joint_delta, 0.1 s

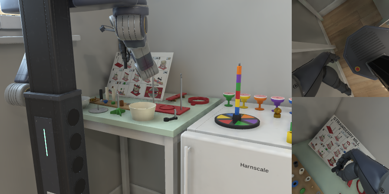R joints -16 55 -32 92 6 -110 39, 495 61 1089, 0 0 -100, 99 13 0, 8, tips 15 35 124, 24 59 126, 6 57 125, -10 43 55, -22 42 51. L joints 4 -30 0 75 0 -50 1, 87 195 578, -67 -6 -74, -74 -6 67, 96, tips 15 12 123, 21 -106 124, 4 -106 125, -13 -107 122, -28 -104 102. Torso joints 635. Base. Camera -786 -679 1218, 88 43 -23, 43 -90 -3

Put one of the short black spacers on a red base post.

R547517502547536453478492t503521492i497488495m500491495r500500500l500500500 L500501500497500502500500 T501
